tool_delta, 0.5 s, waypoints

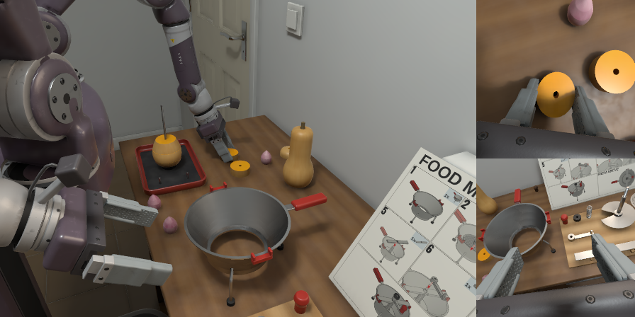R -113 341 342, 78 55 31, 34 5 -94, 94. L -30 555 933, 44 90 -5, -11 0 -99, 47. Base. Camera 574, 0 52 85, 100 0 0

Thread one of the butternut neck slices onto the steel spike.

R500500500 L507504466499500501499 B500500500
